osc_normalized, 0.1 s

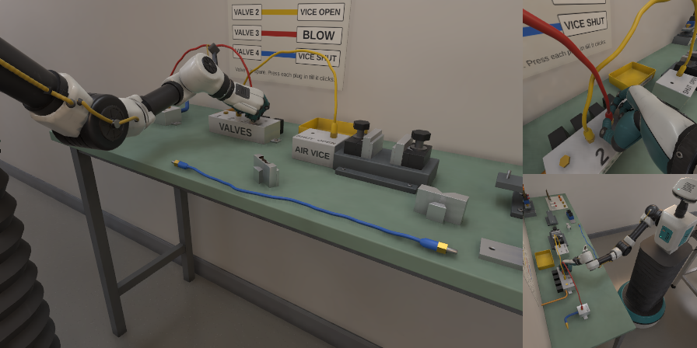R 728 -314 920, 63 13 -77, 26 -96 5, 2, tips 22 34 107, 20 58 108, 7 45 63, -11 44 56, -22 42 51. Base. Camera -199 -662 1181, 86 30 -41, 33 -94 0

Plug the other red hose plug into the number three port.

[0.004, 0.001, -0.006, 0.000, 0.000, 0.000, 0.90, 0.001, -0.012, 0.000, -0.003, 0.019, 0.001, 0.000, 0.000, 0.000, 0.000, 0.000, 0.000, 0.000, 0.000, 0.000, 0.000, 0.000, 0.000]
